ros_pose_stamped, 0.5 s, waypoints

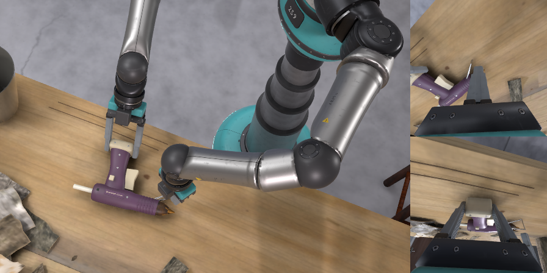R 513 47 22, 30 40 -87, -79 61 0, 59. L 446 225 58, -1 0 -100, -26 96 0, 0. Camera 655 634 1405, -23 -36 -91, -91 40 7
right_pose: {position: {x: 0.5130, y: 0.0470, z: 0.0223}, orientation: {x: -0.424, y: 0.868, z: 0.115, w: 0.232}}
right_gripper: {position: 0.0587}
left_pose: {position: {x: 0.4456, y: 0.2246, z: 0.0580}, orientation: {x: 0.132, y: -0.991, z: 0.001, w: 0.003}}
left_gripper: {position: 0.0000}

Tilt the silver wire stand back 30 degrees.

right_pose: {position: {x: 0.5135, y: 0.0461, z: 0.0222}, orientation: {x: -0.420, y: 0.870, z: 0.112, w: 0.231}}
right_gripper: {position: 0.0488}
left_pose: {position: {x: 0.4453, y: 0.2242, z: 0.0509}, orientation: {x: 0.129, y: -0.992, z: 0.002, w: 0.002}}
left_gripper: {position: 0.0002}
